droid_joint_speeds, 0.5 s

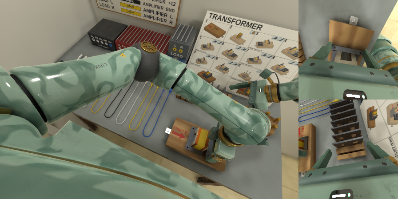R joints 68 37 -79 64 -80 69 -101, 553 -155 70, -1 70 -71, 100 1 0, 110. L joints 78 -12 -104 83 101 -93 -143, 328 -133 54, 0 0 -100, -100 -1 0, 95. Torso joints 336. Base. Head 25 60. Camera 128 29 575, 46 22 -86, 43 -90 0

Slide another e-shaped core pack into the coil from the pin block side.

[-0.01, -0.01, 0.00, -0.01, 0.00, -0.01, 0.00, 0.00, -0.01, 0.00, -0.01, -0.01, -0.02, 0.01, -0.01, 0.23, 0.000, 0.000, 0.000, 0.000, 0.00, 0.00]
